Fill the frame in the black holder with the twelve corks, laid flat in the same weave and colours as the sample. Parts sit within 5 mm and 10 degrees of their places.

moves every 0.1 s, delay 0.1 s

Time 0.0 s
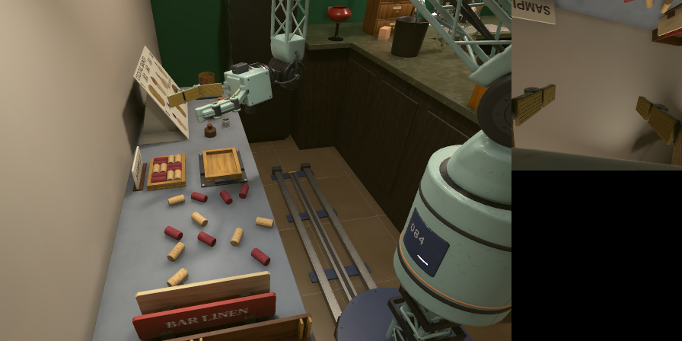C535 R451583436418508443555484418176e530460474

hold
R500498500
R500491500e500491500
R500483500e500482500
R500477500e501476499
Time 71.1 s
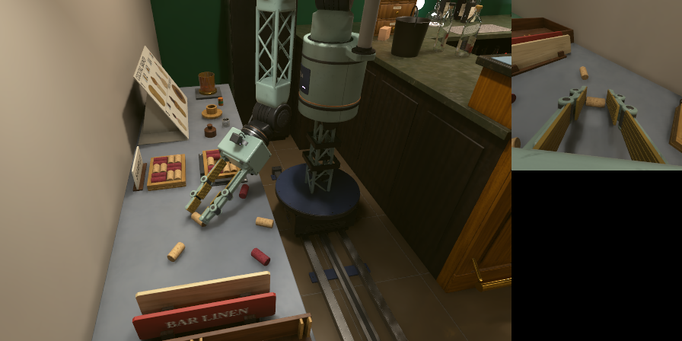C535 R460646410442553438427500569045e516484477

hold
R500500500500500500493
R500500500500500500504
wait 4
R500489501500501500500
R501477504500503500500
R504468516501506499500
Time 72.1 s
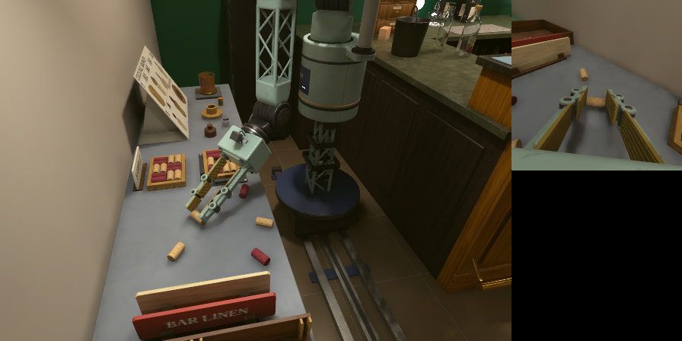C535 R460641411441553439429500570045e517480478

R506467529501509500500
R509475545501512500500
R512488556501514500500
R513497562501516501500
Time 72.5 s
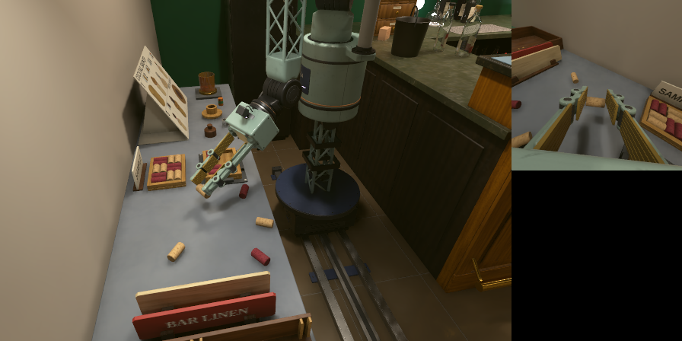C535 R464630429434555448439502579045e524467482

R513499563502517501500
R513500563502518501500
R513501563502518501500
R513502563502517501500
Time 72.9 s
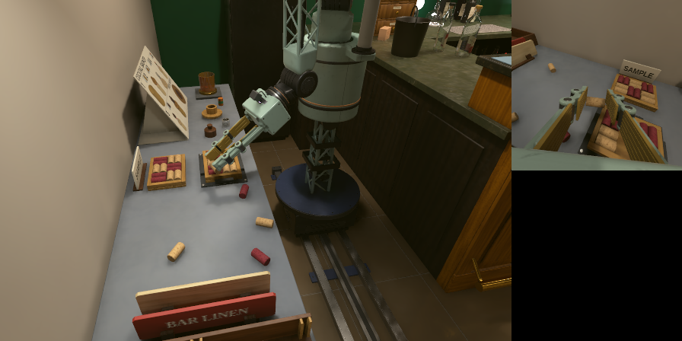C535 R469630453426555462455502589045e529465481

R512502563502517500500
R512504560502515500500
R511509553503513501500
R507515536502510501500
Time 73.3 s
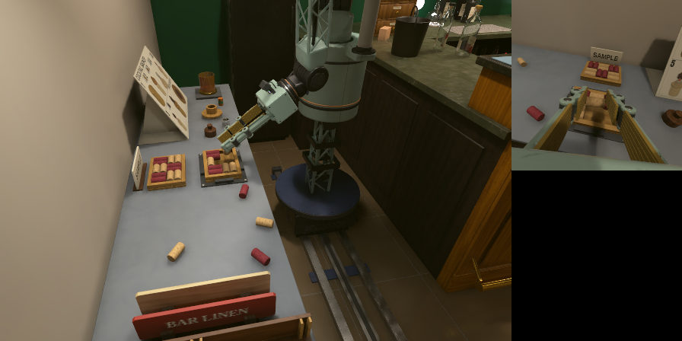C535 R475631479421556477473502596045e535467478

R504519520502507501500
R501520509
R501517503501502500500
R501513501
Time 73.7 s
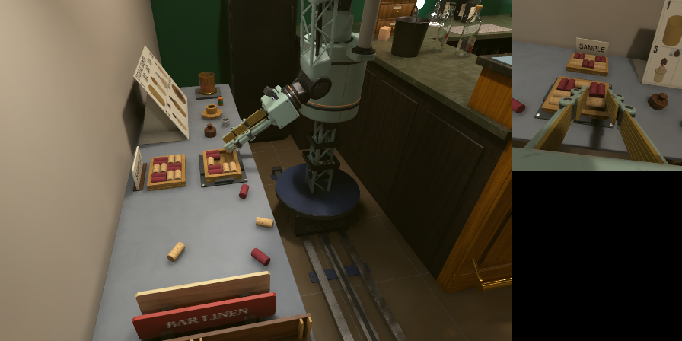C535 R476638487418555484481500598045e537476473

R501510501
R500506501
R500503501500500499510
R500501501500500500508
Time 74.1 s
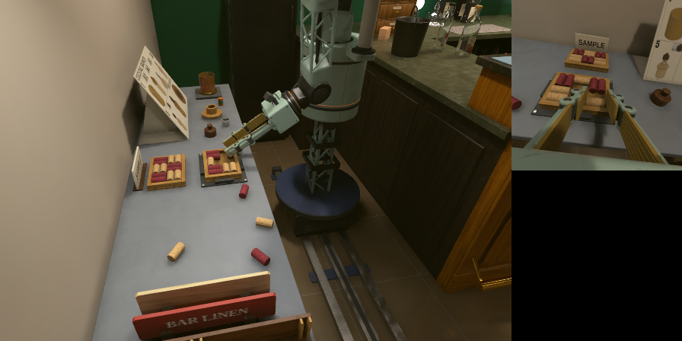C535 R476642488418556485482500598045e537481471

R500501500500500500500
hold
hold
hold
hold
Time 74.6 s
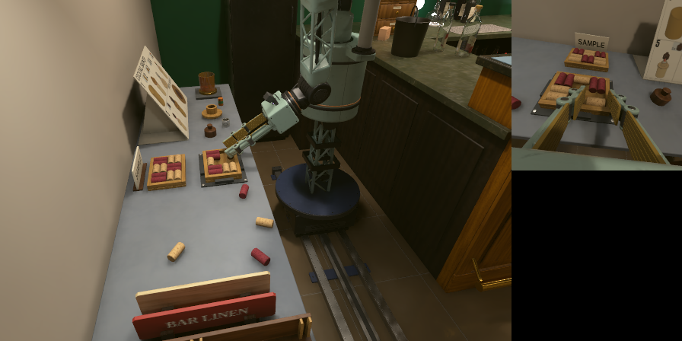C535 R476642488418556485482500598053e537481471

hold
R500490499
R499480496500501499507
R495477482500503498500
R490481465501506498500
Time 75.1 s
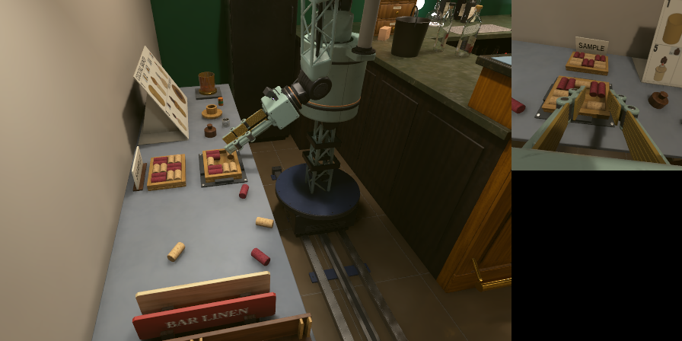C535 R476637486419556486483500598053e537476473

R488488452501508498500
R487493444500508497500
R485497441500508496500
R485498441500508496500
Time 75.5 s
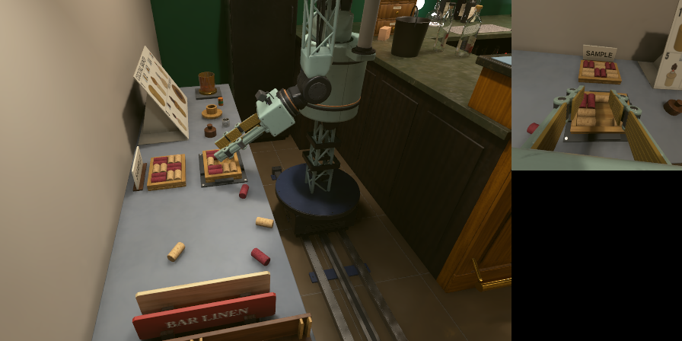C535 R470632465419559496494499600060e541465477

R485499441499508496500
R485500442498508496500
R484499442498508496500
R484499442498508496500
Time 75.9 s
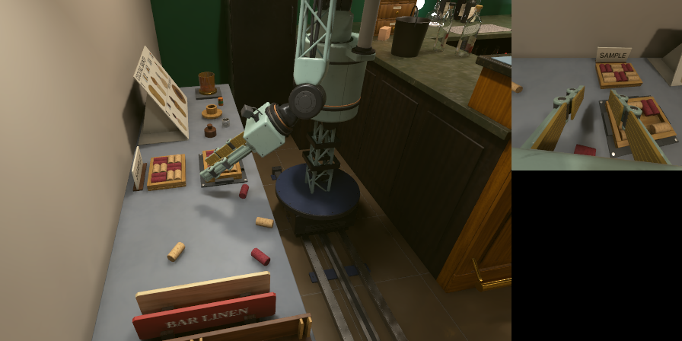C535 R463632436424565510512498599060e540470474

R483500442497508497500
R483500442497507497500
R484500445497506498500
R484501449497506499500
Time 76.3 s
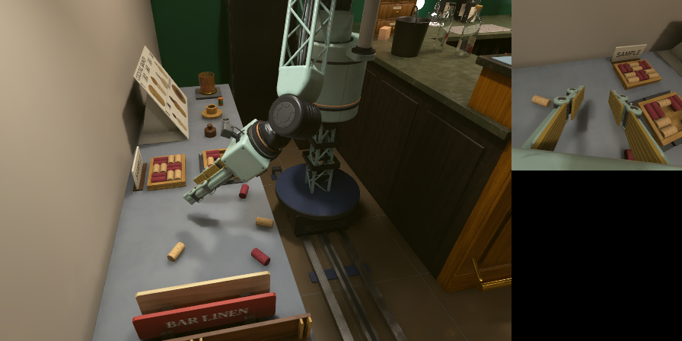C535 R458632414430569519525498597060e538481471

R485501454497505499500
R486502457497504500500
R487503461498503500500
R488506465498502501500
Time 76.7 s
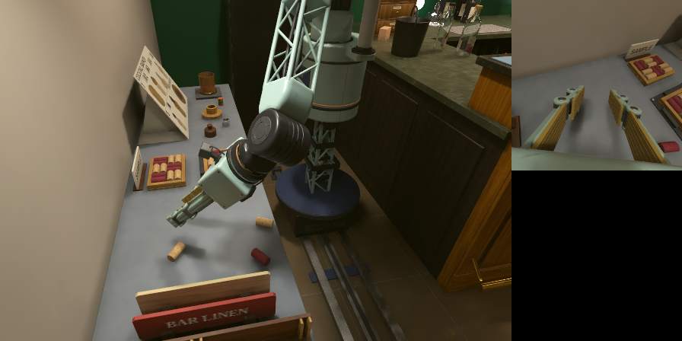C535 R452632391436573526536498593060e534506464

R488508469498502501500
R491511477498502502500
R493514486498501502500
R496511494
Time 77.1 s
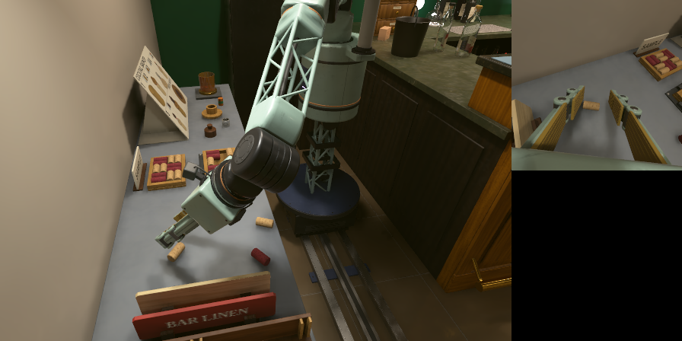C535 R449636380439574528540498592060e532528461

R497505499
hold
hold
R500510500500501500500
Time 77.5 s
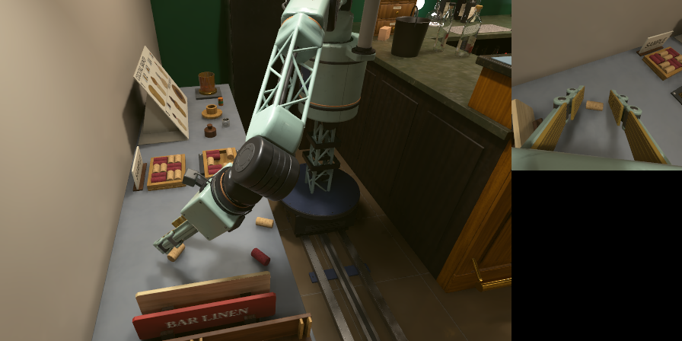C535 R449637380437573527539500592060e533529461

R499520500
R498522500
R499514501
R500506500499500501500
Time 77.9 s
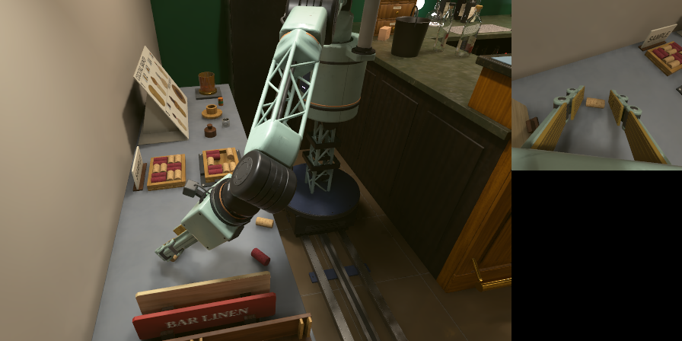C535 R448644380438573528541499591060e532536461

R500503500
hold
R500500500500500500479
hold
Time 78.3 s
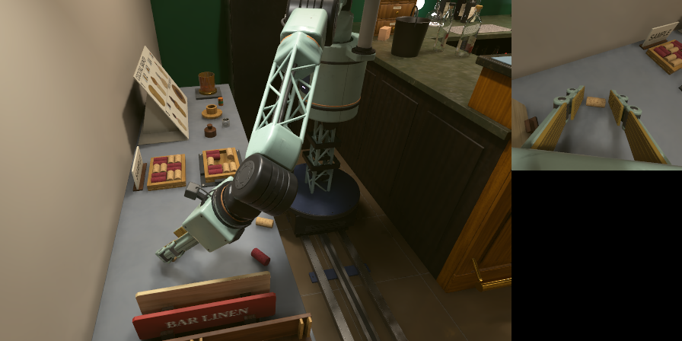C535 R448645380438573528541500591060e532537461

hold
hold
hold
hold
R500500500500500500493
R500500500500500500504
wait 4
R500489501500499500500
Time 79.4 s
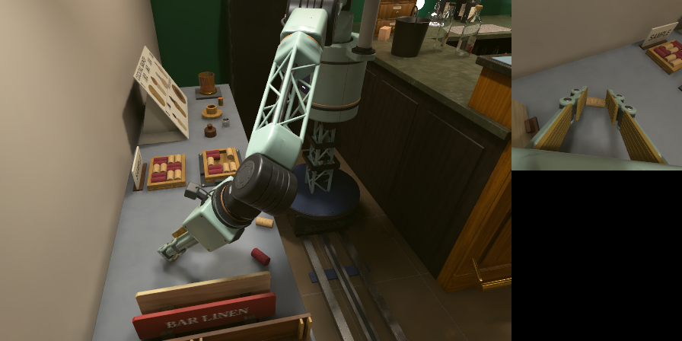C535 R448645380438573528541500591045e532537461

R501478503500498500500
R503472510500497500500
R504475518500497499500
R505476523501497499500
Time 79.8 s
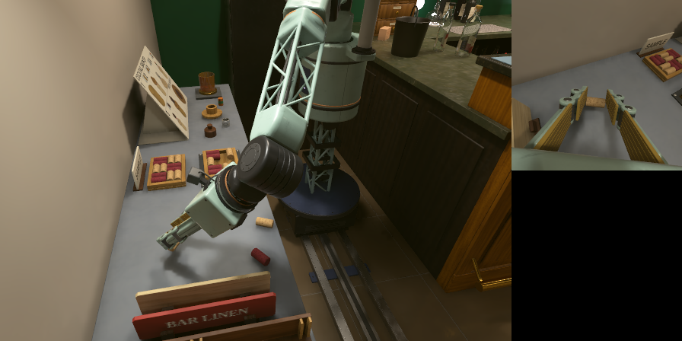C535 R449637383435572525536501593045e533523461

R507481528501496499500
R508490535502496499500
R508495539502496499500
R509496543502496499500
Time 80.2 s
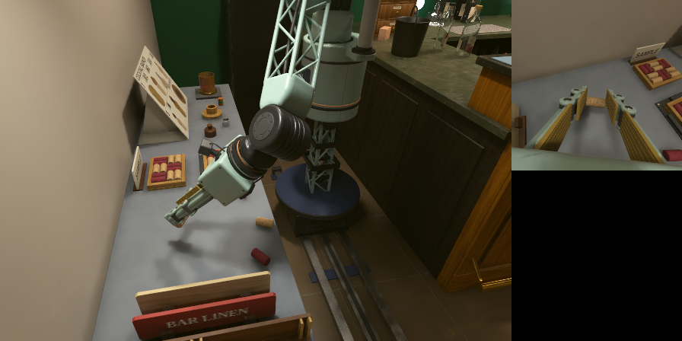C535 R452630399432571518527502596045e535491467

R510498548502495499500
R510499553502494500500
R511499557502493500500
R512500560502493500500
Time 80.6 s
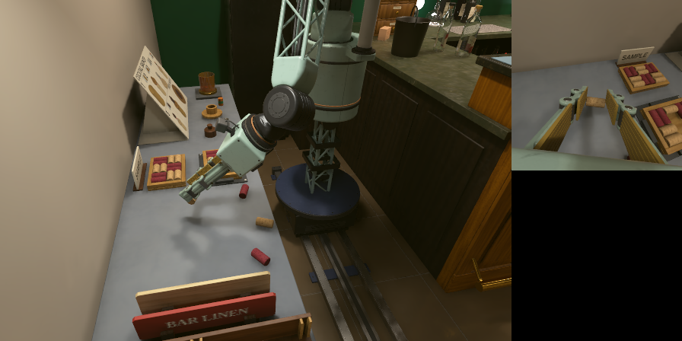C535 R457630421429570509515502599045e536472475

R511500563502493501500
R511500563503492501500
R512500563503492501500
R512500563502493501500
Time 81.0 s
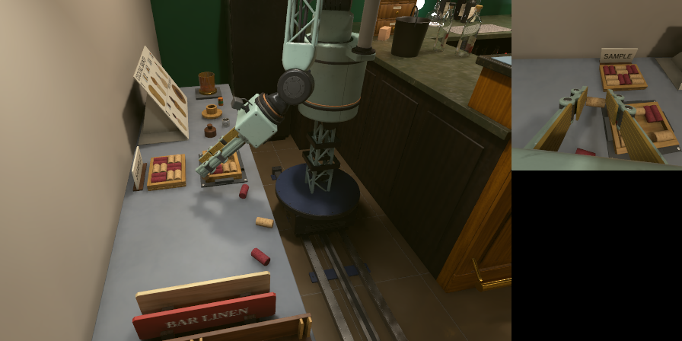C535 R462629445427568499501502600045e536461481

R511500563502493502500
R510501562502493502500
R510505558502494502500
R508509551502495502500
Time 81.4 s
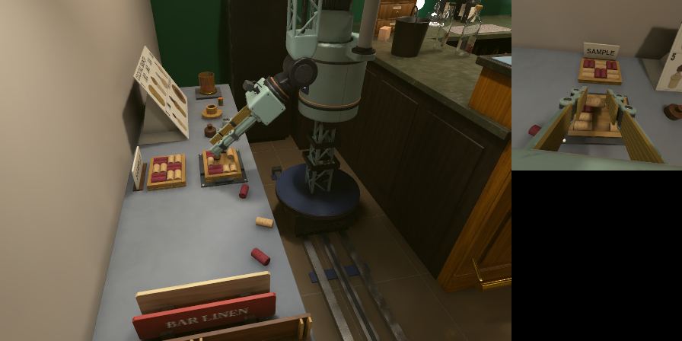C535 R469630476426567489486501599045e531455486

R505515535502497502500
R502520519501499501500
R500520507501500501500
R499517501
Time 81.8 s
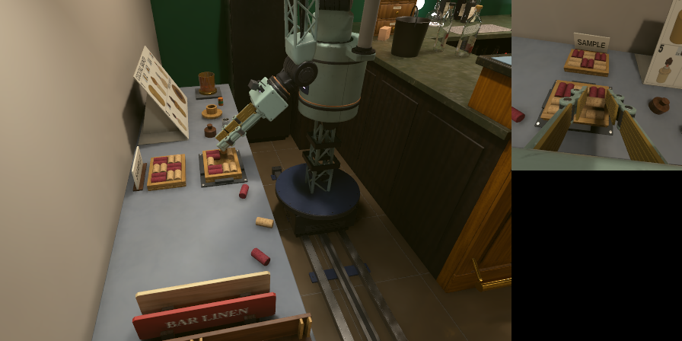C535 R470637486426566487482500598045e527465482

R500513500
R500509501
R500505501
R499504500500500500510
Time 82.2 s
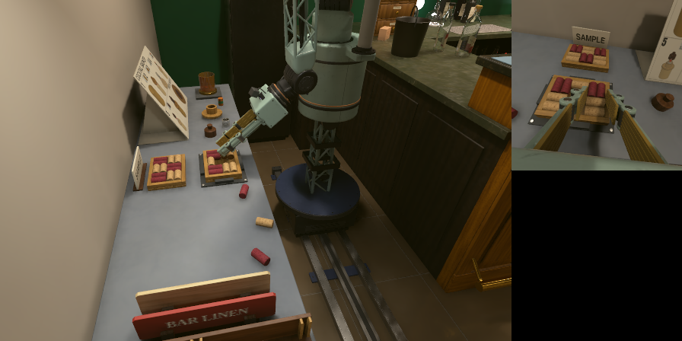C535 R470641487426566487482500598045e526469480

R500502500500500500507
hold
hold
hold
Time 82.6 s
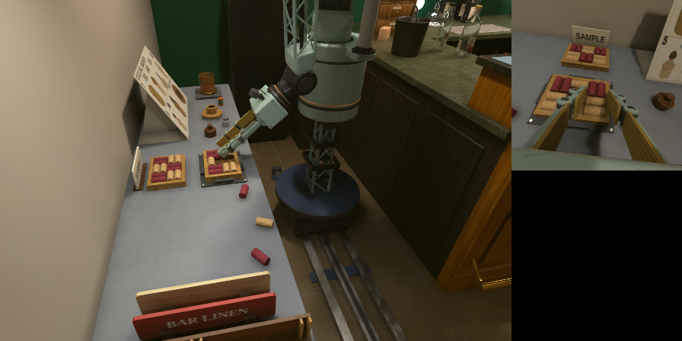C535 R470642487426566487482500598052e526470479

hold
R500498499
R500489498
R502480494500502500508
R509478478500505502500
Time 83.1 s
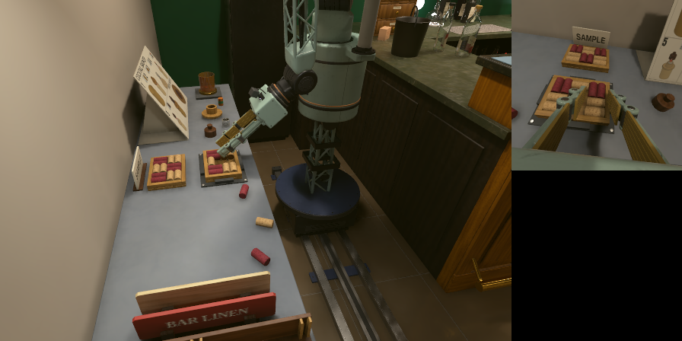C535 R470639486426566487483500598052e528465481

R516482459500509503500
R522490447500512504500
R524496443500513505500
R526501441500512505500
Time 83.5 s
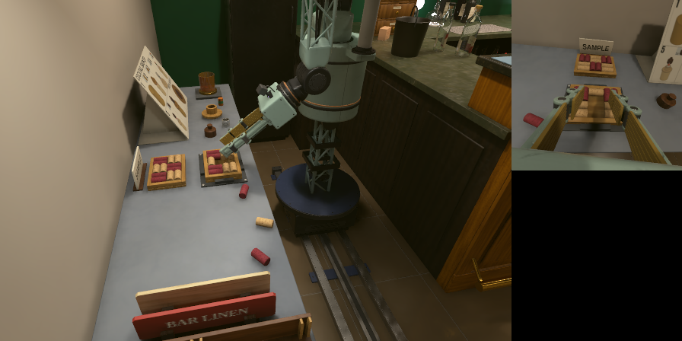C535 R477632468422562497496500600060e548463476

R525502442500512505500
R522504449500510504500
R517507458500507503500
R510511473499504502500
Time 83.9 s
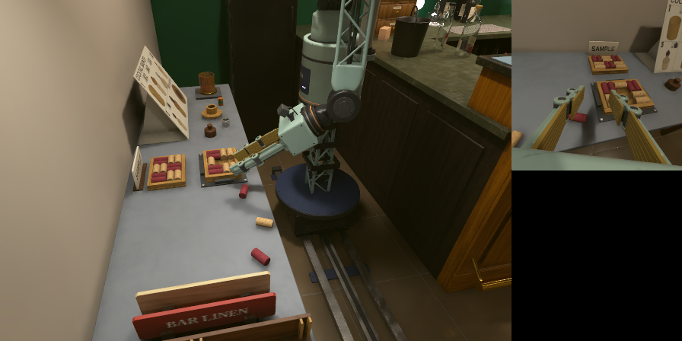C535 R488634444419557513514499599060e562474468

R505514484499502502500
R502509493
R500503499
hold
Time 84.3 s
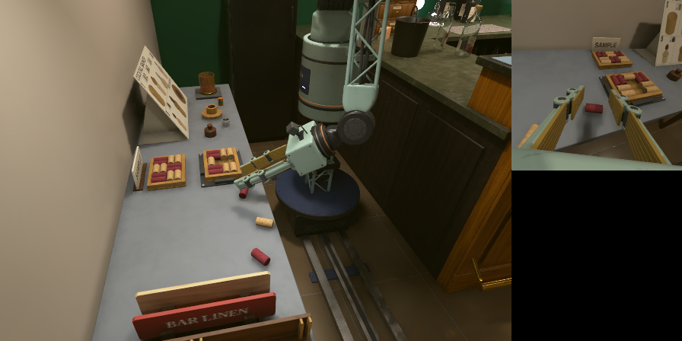C535 R491638438418555516519499598060e564480466

hold
hold
hold
R500510500
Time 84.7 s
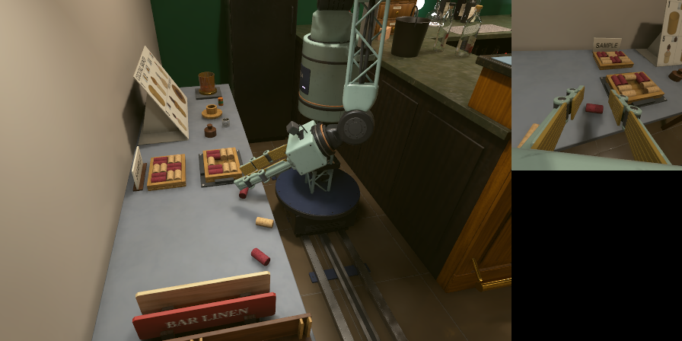C535 R490638438418556515518500598060e564480466

R500519500
R500520500
R500513500
R500506500499500500500
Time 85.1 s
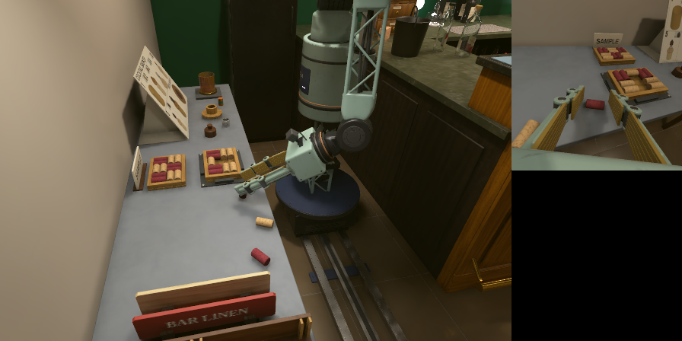C535 R490644438418555515518499598060e563487463

hold
hold
R500500500500500499479
hold
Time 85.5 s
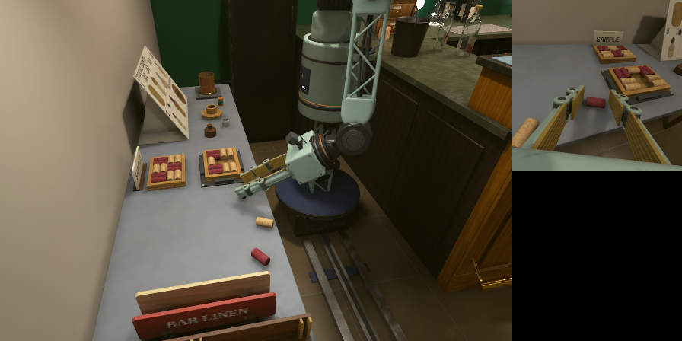C535 R490645438418555515518500598060e563487463

hold
hold
hold
hold
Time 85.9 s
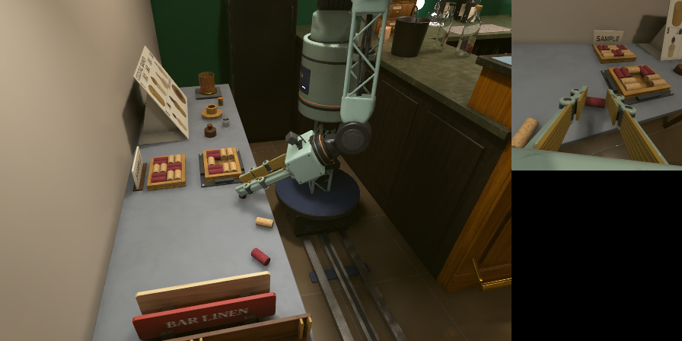C535 R490645438419556515518500598045e563486463

hold
R500500500500500500493
R500500500500500500504
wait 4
R500491501500494500500
R499481502500488500500
R499476506499483500500
R497479509500480500500
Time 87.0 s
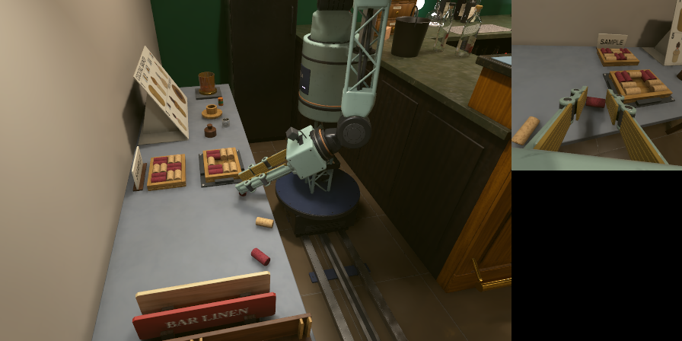C535 R490641438417556508509500600045e563481465

R496484511501478500500
R495486513501478500500
R494489514500479500500
R493492515500479500500
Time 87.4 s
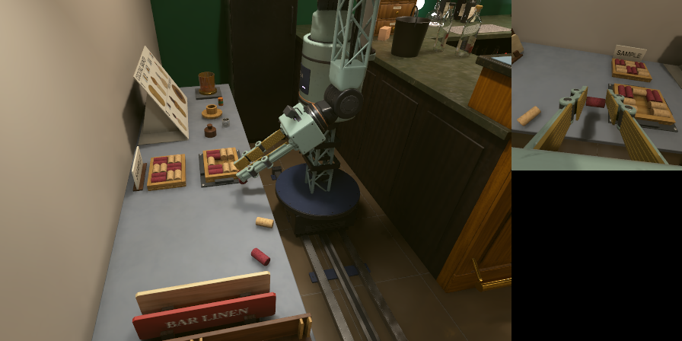C535 R488633444420556478473500596045e556467473

R492494515500479501500
R491496515499478500500
R491497516499477500500
R492498515499477500500
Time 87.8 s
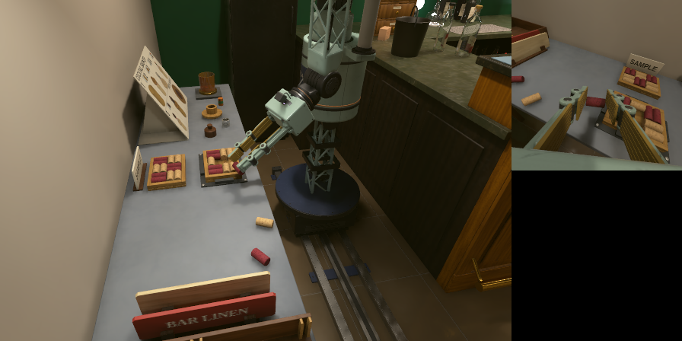C535 R485630451431556454444499583045e537465478

R492499515499478500500
R491500514499478499500
R491500513498479499500
R492500513498479499500
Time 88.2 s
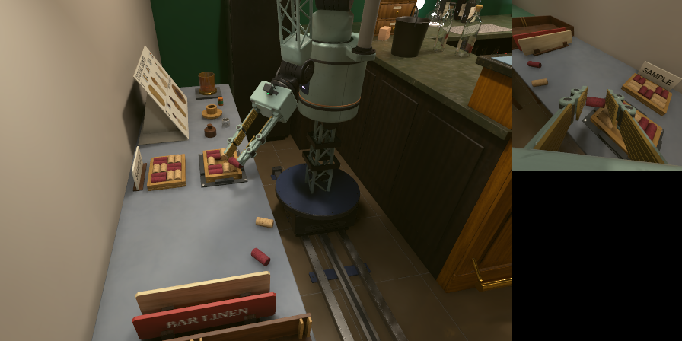C535 R483630458448557436422498562045e511467488

R491501513498479499500
R490501514499479499500
R490501514499479499500
R490502514499478498500
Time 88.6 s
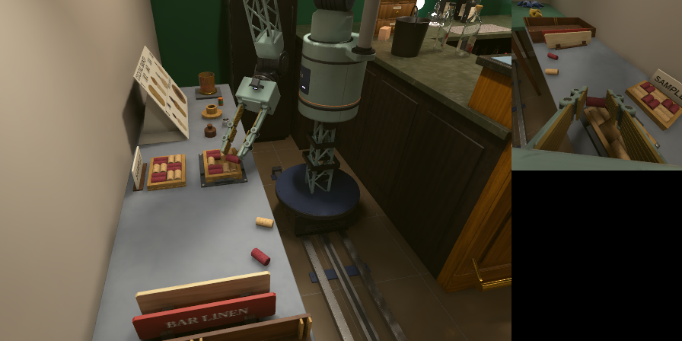C535 R480630463464557426409498542045e491469500

R489503515499477498500
R488504517499476498500
R488505518499475498500
R488509516500476499500
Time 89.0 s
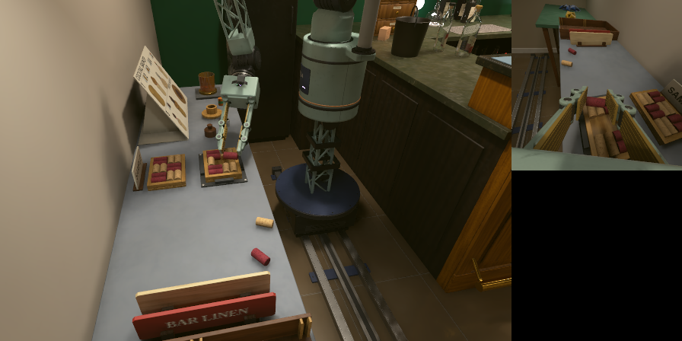C535 R477631470493556417400499508045e463468529

R489515513500479499500
R491519508501486499500
R494518503501494500500
R498514499
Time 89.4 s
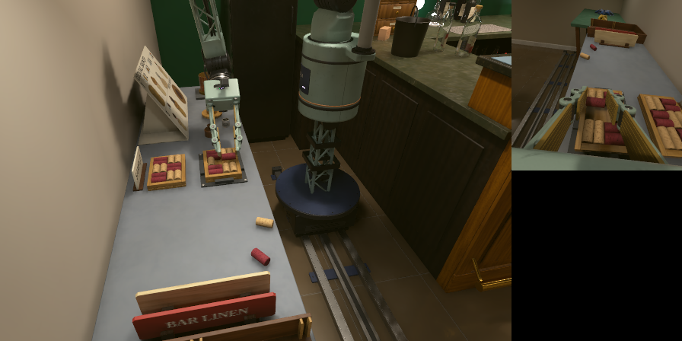C535 R474637475515555418402501482045e452474539

R500512499
R501508499
R500504500500500501510
R500502500500500500507
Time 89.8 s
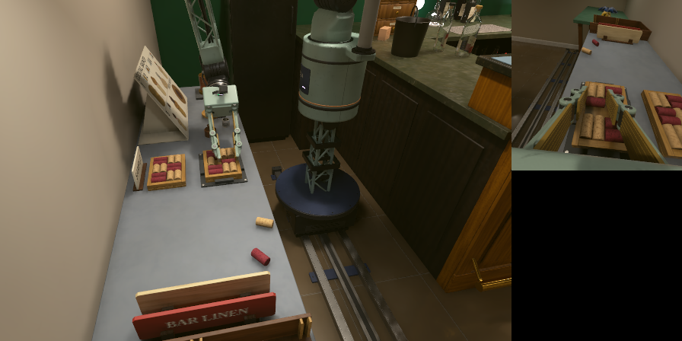C535 R474642475515556418402500483045e452477538

R499501500500500500500
hold
hold
hold
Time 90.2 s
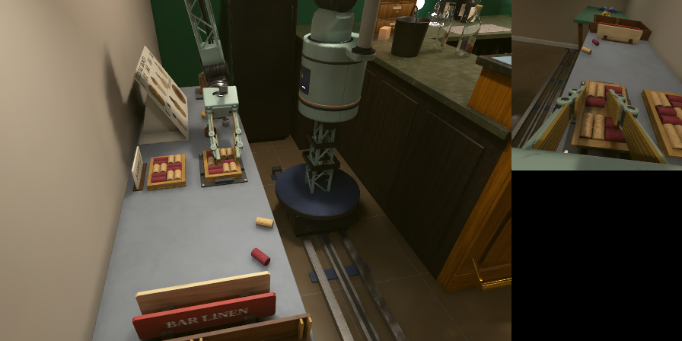C535 R474642475515556418402500482052e451477538

R501490499500501500500
R502480495500502500508
R506477480500506500500
R510482463500510500500
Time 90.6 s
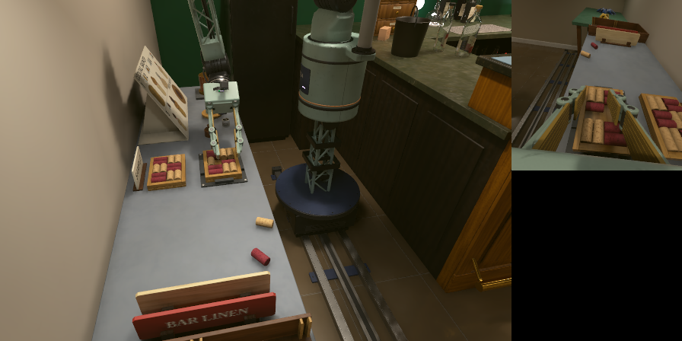C535 R475635471511556418401500487054e457471535

R513490452500512500500
R514495451499514501500
R514499451499515501500
R515500452499515501500
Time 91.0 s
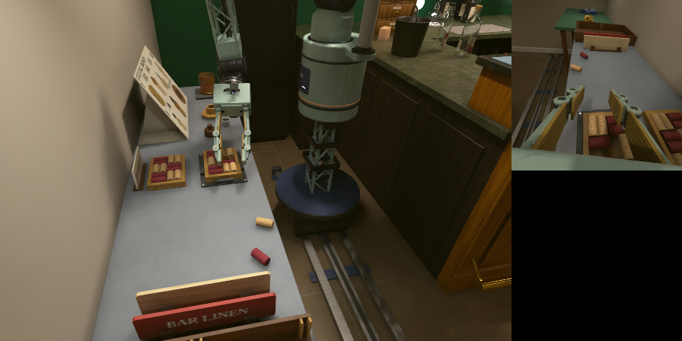C535 R480632453499556417400501502060e471468519

R514500452499515501500
R513501453499515502500
R514501454499516502500
R514501453500517502500
